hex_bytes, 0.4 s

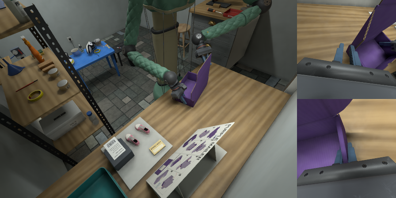R 148 834 660, 46 83 -32, -57 0 -82, 9. L 338 712 888, 25 53 -81, -95 -1 -30, 18. Base. Camera 860, -10 76 65, 99 13 0

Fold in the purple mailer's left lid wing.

7F4811800800800800F148DEB2C977AF5806633D55800802803
